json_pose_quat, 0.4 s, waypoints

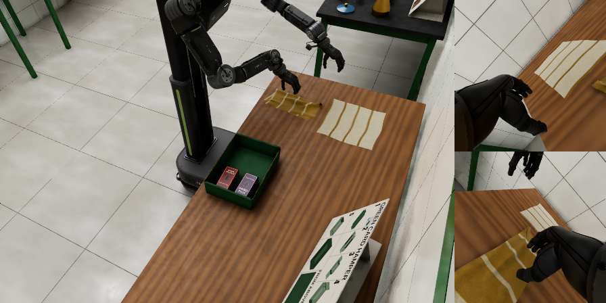R 451 52 887, 0 0 -100, 99 16 0, 44, tips 12 11 105, 17 68 105, 3 68 105, -11 68 102, -23 69 92. L 601 226 934, 13 -3 -99, -97 18 -14, 62, tips 12 -2 105, 18 -77 105, 3 -77 105, -11 -77 102, -23 -76 91. Base. Camera 902 -1317 2075, -35 56 -75, 89 46 -7
{"right": {"position": [0.451, 0.052, 0.887], "rotation": [0.000, -0.648, -0.762, 0.000], "gripper": 0.044, "thumb": [0.012, 0.011, 0.105], "index": [0.017, 0.068, 0.105], "middle": [0.003, 0.068, 0.105], "ring": [-0.011, 0.068, 0.102], "little": [-0.023, 0.069, 0.092]}, "left": {"position": [0.601, 0.226, 0.934], "rotation": [0.042, -0.637, 0.768, -0.054], "gripper": 0.062, "thumb": [0.012, -0.002, 0.105], "index": [0.018, -0.077, 0.105], "middle": [0.003, -0.077, 0.105], "ring": [-0.011, -0.077, 0.102], "little": [-0.023, -0.076, 0.091]}, "base": [0.000, 0.000, 0.000]}

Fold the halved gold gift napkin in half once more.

{"right": {"position": [0.473, 0.048, 0.868], "rotation": [0.000, -0.762, -0.647, 0.001], "middle": [0.003, 0.067, 0.105]}, "left": {"position": [0.601, 0.228, 0.934], "rotation": [0.043, -0.638, 0.767, -0.054], "thumb": [0.013, -0.002, 0.105], "middle": [0.003, -0.077, 0.106]}}
